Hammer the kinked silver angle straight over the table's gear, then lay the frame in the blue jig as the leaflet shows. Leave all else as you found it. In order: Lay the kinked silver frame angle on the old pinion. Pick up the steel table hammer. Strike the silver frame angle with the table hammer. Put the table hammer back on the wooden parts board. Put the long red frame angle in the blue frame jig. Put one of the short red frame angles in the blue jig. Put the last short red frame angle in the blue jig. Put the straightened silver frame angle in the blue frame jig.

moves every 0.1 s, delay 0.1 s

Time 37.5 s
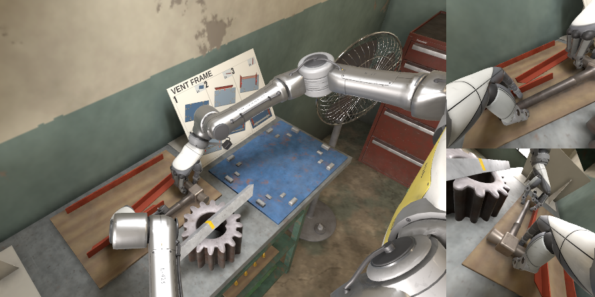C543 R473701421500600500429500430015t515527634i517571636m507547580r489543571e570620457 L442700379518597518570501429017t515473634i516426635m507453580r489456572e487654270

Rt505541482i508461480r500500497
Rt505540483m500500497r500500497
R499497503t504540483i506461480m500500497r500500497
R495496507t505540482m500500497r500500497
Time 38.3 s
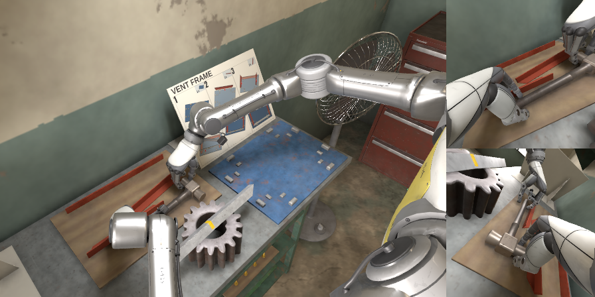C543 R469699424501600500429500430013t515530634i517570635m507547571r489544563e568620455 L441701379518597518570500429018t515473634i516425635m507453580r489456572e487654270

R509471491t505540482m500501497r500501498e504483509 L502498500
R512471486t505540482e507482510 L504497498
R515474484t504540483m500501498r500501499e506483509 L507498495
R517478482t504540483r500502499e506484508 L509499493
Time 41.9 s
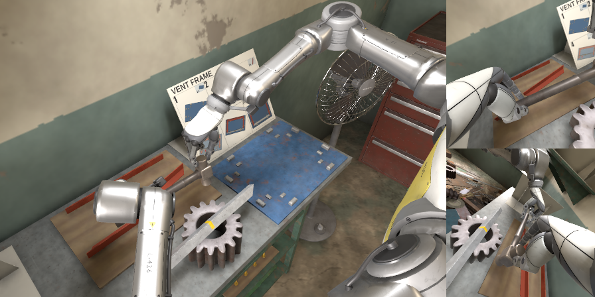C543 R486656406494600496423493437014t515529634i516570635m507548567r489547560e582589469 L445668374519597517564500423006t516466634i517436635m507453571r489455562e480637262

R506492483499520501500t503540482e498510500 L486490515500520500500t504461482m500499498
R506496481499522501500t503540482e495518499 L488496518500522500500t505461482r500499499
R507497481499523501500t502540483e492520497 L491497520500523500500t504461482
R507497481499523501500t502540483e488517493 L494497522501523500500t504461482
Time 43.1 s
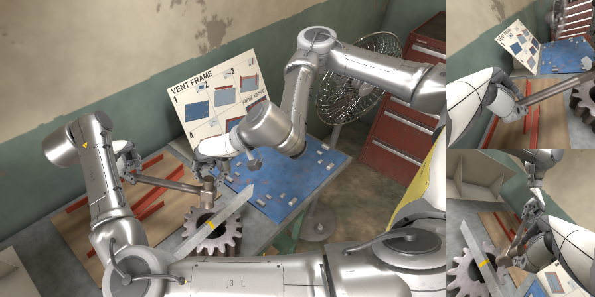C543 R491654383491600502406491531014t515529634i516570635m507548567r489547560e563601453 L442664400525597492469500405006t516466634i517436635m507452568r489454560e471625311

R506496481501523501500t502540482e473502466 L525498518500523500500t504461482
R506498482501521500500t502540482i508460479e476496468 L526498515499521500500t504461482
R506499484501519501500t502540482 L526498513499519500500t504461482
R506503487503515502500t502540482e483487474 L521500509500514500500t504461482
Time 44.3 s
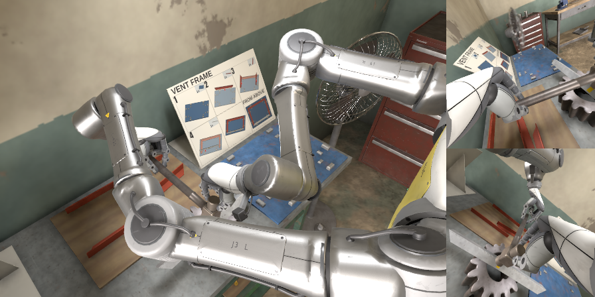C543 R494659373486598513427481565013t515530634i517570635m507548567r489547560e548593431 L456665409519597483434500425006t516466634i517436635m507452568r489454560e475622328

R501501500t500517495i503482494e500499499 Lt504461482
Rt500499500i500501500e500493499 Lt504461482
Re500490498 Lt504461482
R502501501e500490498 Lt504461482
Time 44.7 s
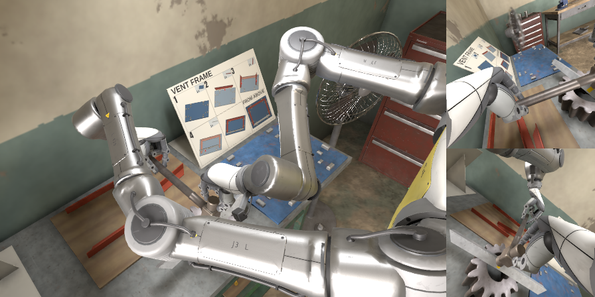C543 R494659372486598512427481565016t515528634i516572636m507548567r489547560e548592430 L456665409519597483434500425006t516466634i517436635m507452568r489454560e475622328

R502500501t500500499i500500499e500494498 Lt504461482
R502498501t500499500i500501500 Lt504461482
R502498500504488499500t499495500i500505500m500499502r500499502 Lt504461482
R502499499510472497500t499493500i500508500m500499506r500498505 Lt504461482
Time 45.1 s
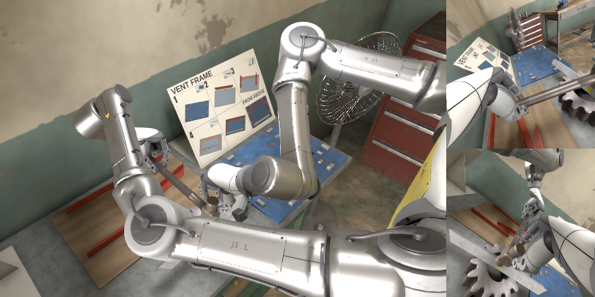C543 R494660373485598513426481564019t515526634i516573635m507548567r489547560e548589430 L456665409520597483434500425006t516466634i517436635m507452568r489454560e475622328

R502500499513462495500t499492500i500510500m500498508r500499506 Lt504461481
R503499498513459495500m500499508r500499506 Lt504460481
R503499498513458495500i500503500m500500506r500499505 Lt504460481
R503499499513458495500m500501504r500498504 Lt504460481
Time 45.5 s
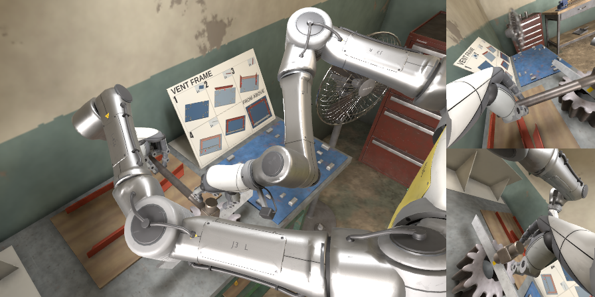C543 R494660372482596523403479513031t513518634i516583635m507546577r489545568e552582435 L456665409520597483434501425007t516467634i517436635m507452568r489454560e475622328

R502499499512458495500r500499503e518482520 Lt504460481
R502499499512458495500 Lt504460481
R503499499513458495500t500501500 L502498500499500501500t504460481
R503498500512459495500 Lt504460481
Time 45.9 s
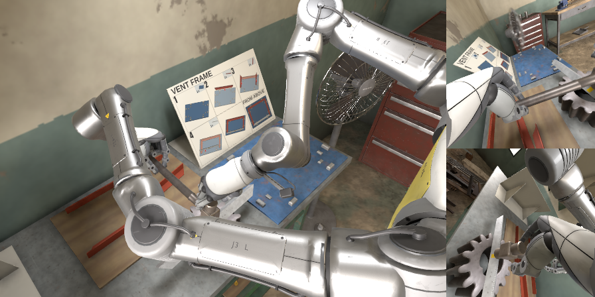C543 R494660372473592529416492446032t513517634i516584635m507547580r489544571e560572443 L456665409519597483434500425007t516467634i517436635m507452568r489454560e475622328

R502498500508470496500e509479501 Lt504460481
Lt504460481
R501498500500497499500 Lt504460481
Rm500500501 Lt504460481
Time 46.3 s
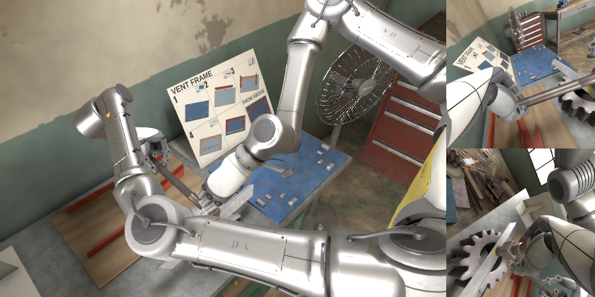C543 R494659372468591528434500425031t513518634i516584635m507547580r489544571e562566443 L456665409519597483434500425007t516467634i517436635m507452568r489454560e475622328

R502499501500500500500 Lt504460481
R500500499t501503500i500496500 Lt504460481
R498501496t501504500i500495500 Lt504460481
R497500495i500495500 Lt504460481
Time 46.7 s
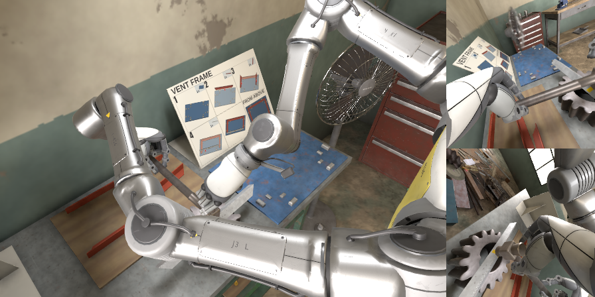C543 R494660372468591528434500425029t514519634i516581635m507547580r489544571e562566443 L456665409519597483434500425007t516467634i517436635m507452568r489454560e475622328

Rt501503500i500495500 Lt504460481i507537479
Rt501503500i500495500 Lt504460481
Ri500495500 L502498500t504460481
Rt501503500i500495500 Lt504460481
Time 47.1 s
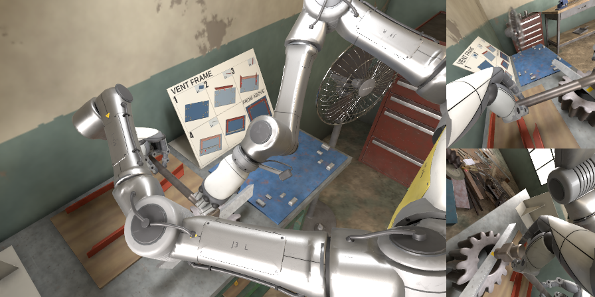C543 R493660371469591528434500425021t514524634i517575635m507547580r489544571e561566442 L456665409519597483434500425007t516467634i518437635m507452568r489454560e475622328

Rt501503501i500495500 Lt504460481
Rt501503501i500495500 Lt504460481
Rt501504500i500501500 Lt504460481
Ri500496499 Lt504460481
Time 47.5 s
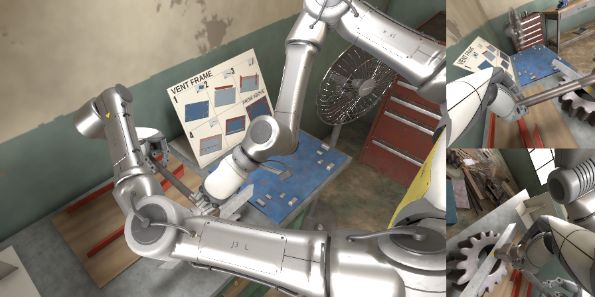C543 R493660371468591528434500425017t515526635i516571636m507547580r489544571e561566442 L456665409519597483434500425007t516467634i518437635m507452568r489454560e475622328

Rt502519495i503480494m500500497r500500498 Lt504460481
Rt503532488i506465485r500500497 Lt504460481
Rt505540483i508460480m500500496r500500497 Lt505460481i507536480
Rt504539483m500500497r500500497 Lt505460481
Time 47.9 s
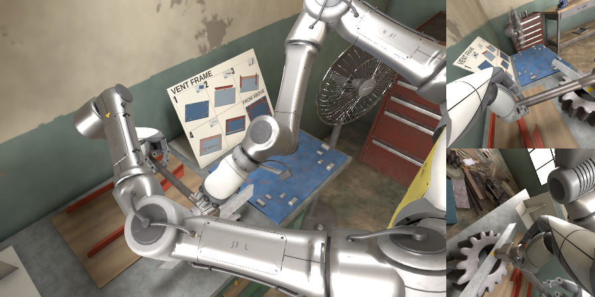C543 R493660371468591528434500425013t515529634i516570635m507547577r489544568e561566442 L456665409519597483434500425007t516467634i517437635m507452568r489454560e475622328

Rt504540483i508460480m500500497r500500497 Lt505460481
R502494500t504539483m500500497r500500497 Lt505460481
R501487501t504539483m500500497r500500497 Lt505460481
R499472504t504539483m500500497r500501497 L502498499t505460481
R497455509t504539483m500500497r500501497 Lt505460481
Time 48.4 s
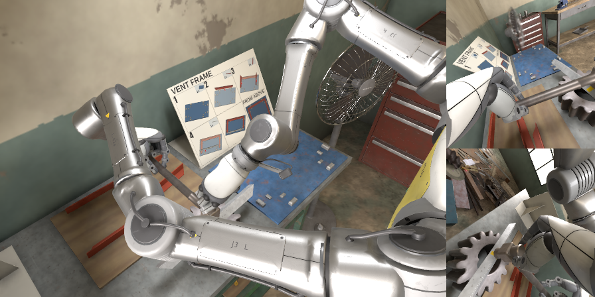C543 R492659371469591528434500425013t515529634i517570635m507547573r489544565e561565442 L455665409519597483434500425007t516467634i517437635m507452568r489454560e475622328

R489440517t504539483m500500497 L503497497t505460481
R480428527t504539483m500500497r500501498e532433479 L502497497t505460481
R467427537t504539483m500501498e529432464 Lt505460481
R457435543501501500500t504539483m500501498r500501499e518439444 L502498498t505460481
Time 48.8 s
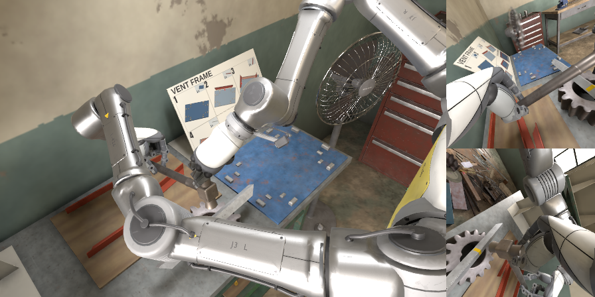C543 R488637377469591527434500425013t515529634i517570635m507548569r489545561e571545438 L455665408519597483434500425007t516467634i517436635m507452568r489454560e475622328

R451449547t504539483e502454425 Lt505460481
R447459549501501502500t504539483e485477422 Lt505460481
R458472541t504539483 Lt505460481
R470482529t504539483e479511479 Lt505460481
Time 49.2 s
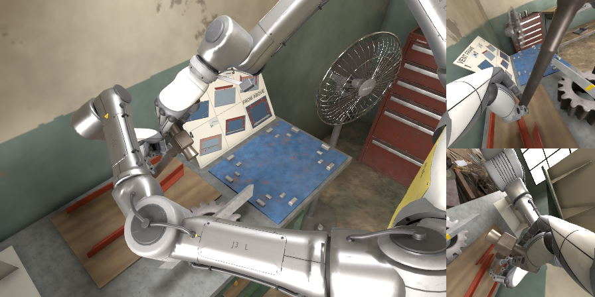C543 R465616398469591526434500425014t515530634i517570635m507549567r489546560e572526408 L455665408519597483434500425006t516467634i517436635m507452568r489454560e475622328

R486491517t504539483 Lt505460481
Rt504539483 Lt504460481
Rt504539483 Lt504460481
R503494499t504539483 Lt504460481
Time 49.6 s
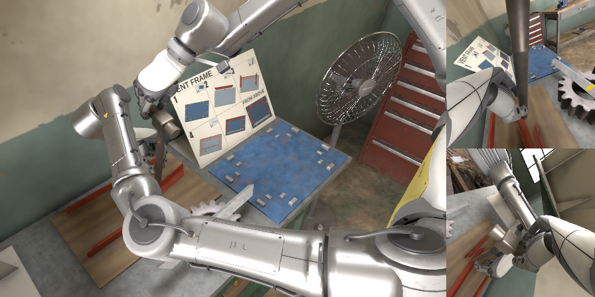C543 R459614404469591527434500425014t515529634i517570635m507549567r489546560e570528407 L455665408519597482434500425007t516467634i517436635m507452568r489454560e475622328

R502498499t503535486i506463482r500501500 Lt504460481
R501498500t501517495i502482494 Lt504460481
R502497501t500499500i499500500r500499500 Lt504460481
Ri500501500r500499500 Lt504460481
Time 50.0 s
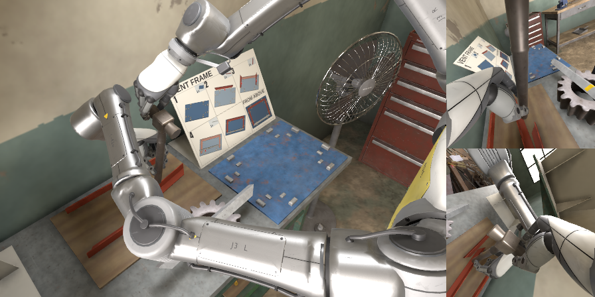C543 R459614403469591527434500425014t515529634i517570635m507549567r489547560e570528408 L455665408519597483434500425007t516467634i517436635m507452568r489454560e475622328

R504497500e497504503 Lt504460481
Rt500501500i500501500e496506506 Lt504460481
Rt500498500i500503500m500499504r500499503 Lt504460481
Rt499495500i499506500m500499506r500499506 Lt504460481
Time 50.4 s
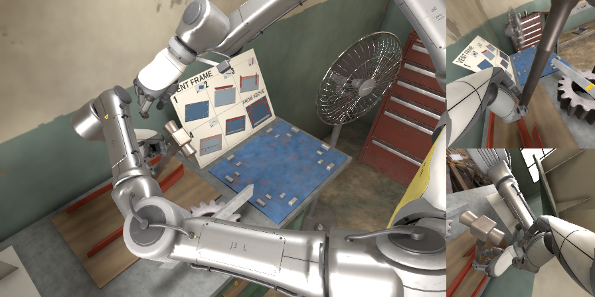C543 R459613404468591528433500425016t515528634i517572636m507548568r489546561e570528409 L455665408519597483434500425006t516467634i517436635m507452568r489454560e475622328

Rt499493500i500509500m499500506r500499506 Lt504460481
R514507489t499492500i500510500m499500507r500499506 Lt504460481
R534515472i500506500m500500506r500499505 Lt504460481
R549518459m500499505 Lt504460481
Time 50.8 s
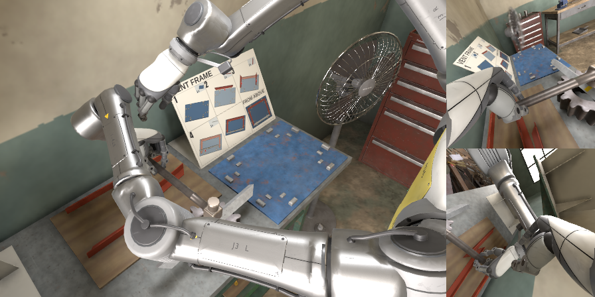C543 R463615400469591528433500425029t514520634i517583636m507547577r489544569e573527413 L455665408519597483434500425006t516467634i517436635m507452568r489454560e475622328

R554518456 Lt504460481
R552520457m500500501 Lt504460481
R549522458 Lt504460481
R540529464 Lt504460481
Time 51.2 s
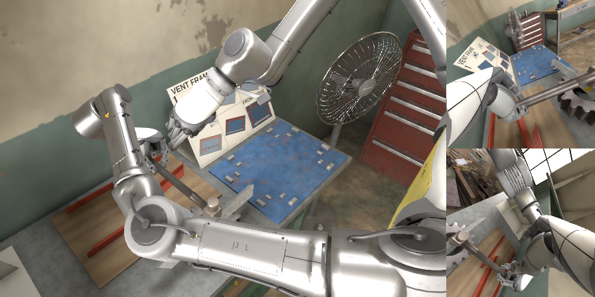C543 R482622384468590528433500426031t513518634i517583636m507547580r489544571e578530428 L455665408519597483434500425006t516467634i517436635m507452568r489454560e475622328

R530538472e480532517 Lt504460481
R519551483e472545517 Lt504460481
R509560493e469557519 Lt504460481
R504547499 L502499500500500500500t504460481
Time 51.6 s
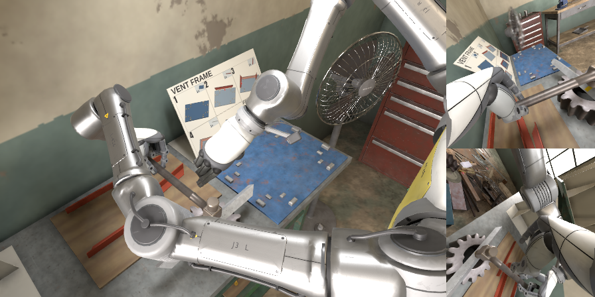C543 R494638372468590528433500425031t513518634i516583636m507547580r489544571e571543436 L455665408519597483434500425006t516467634i517436635m507452568r489454560e475622328

R502521501 Lt504460481
L503497499t504460481
Lt504460481
Lt504460481
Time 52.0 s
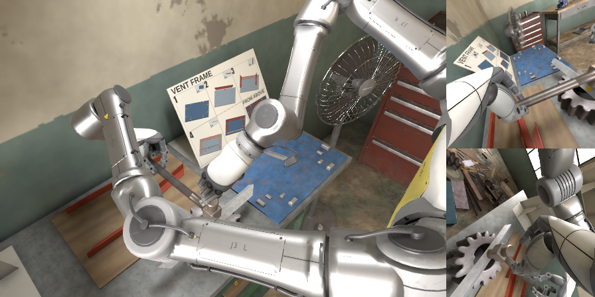C543 R495651372468591528433500425031t513518634i517583636m507547580r489544571e565555440 L455665408519597483434500425006t516467634i517436635m507452568r489454560e475622327

Lt504460481
Lt504460481
Lt504460481
Lt504460481
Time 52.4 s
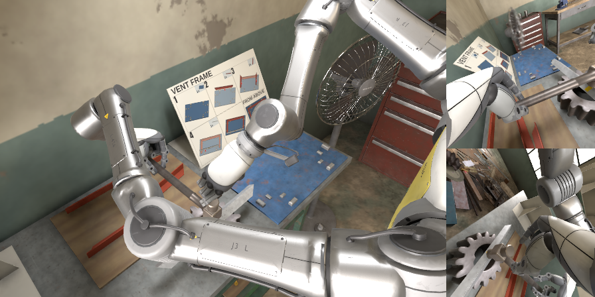C543 R495650372468591528434500425031t513518634i517583636m507547580r489544571e565555440 L455665408519597483434500425006t516467634i517436635m507452568r489454560e475622328

Lt504460481
Lt504460481
Lt504460481
Lt504460481
Lt504460481
Lt504460481
Lt504460481
Lt504460481
Lt504460481
Lt504460481
Lt504460481
Lt504460481
R501504499t501503500i500496500 Lt504460481
R500512498t501505500i500495500 Lt504460481
R500520497i500495500 Lt504460481
R501524498t501504500i500495500 Lt504460481
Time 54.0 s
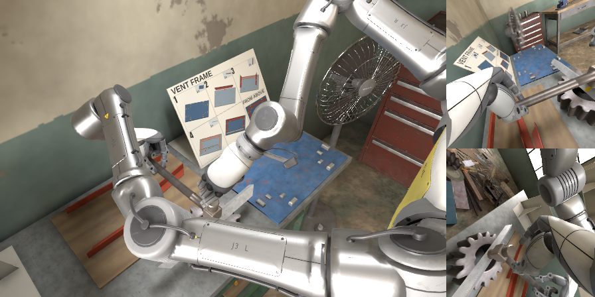C543 R494653372469591528433500425027t514520634i517580636m507547580r489544571e564557440 L455665408519597483434500425006t516467634i517436635m507452568r489454560e475622328

R502519500t501504500i500495500 Lt504460481
R502509501i500495500 Lt504460481
Rt501504500i500495500 Lt504460481
Rt501504500i500494500 Lt504460481
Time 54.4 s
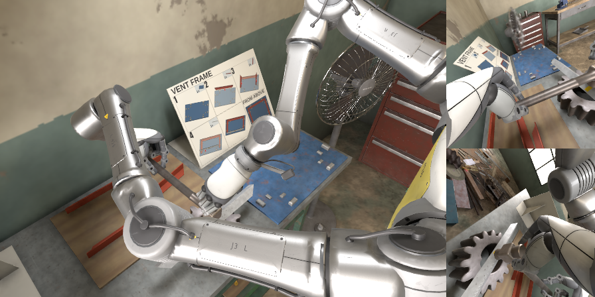C543 R494660371469591528433500425019t514525634i517574636m507547580r489544571e561565441 L455665408519597483434500425006t516467634i517436635m507452568r489454560e475622327

Rt501504500i500494500 Lt504460481
Rt500501500i500497499 Lt504460481
Rt501516496i502483495m500500498r500500499 Lt504460481
R502499500t503531489i505470487m500500496r500500497 Lt504460481
Rt505541482i508460480 Lt504460481
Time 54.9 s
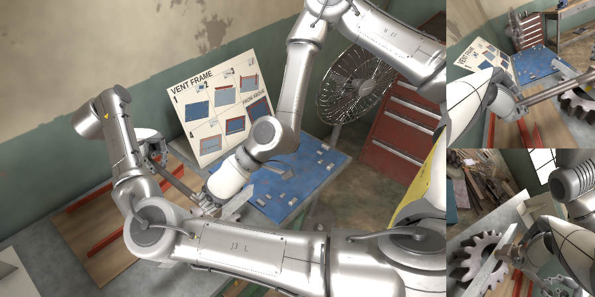C543 R494660371469591528434500425014t515528634i516570636m507547579r489544570e561565441 L455665408519597483434500425006t516467634i517436635m507452568r489454560e475622328

Rt504540482m500500497r500500497 Lt504460481
Rt505540482m500500497r500500497 Lt504460481
Rt504540483i508460480m500500497r500500497 Lt504460481
R502495500t504539483m500500497r500500497 Lt504460481
R501488501t504540483m500500497r500501497 Lt504460481
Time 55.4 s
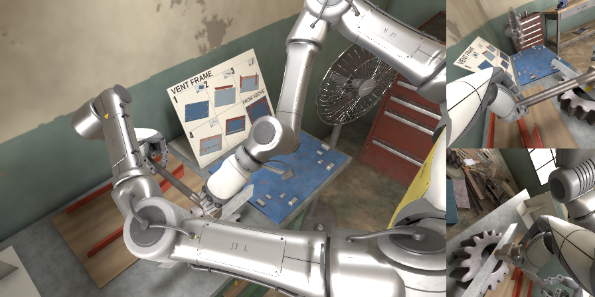C543 R494660371469591528434500425013t515530634i516570635m507547573r489544565e561565441 L455665408519597483434500425006t516467634i517436635m507452568r489454560e475622327

R498474503t505540482m500500497r500501497 L502498500t504460481
R495458507t504540482m500500497e516460493 L502498501t504460480
R488441515t504540483m500501497r500501498e523446486 L502498501t504460480
R478429524t504540483e530437479 Lt504460480
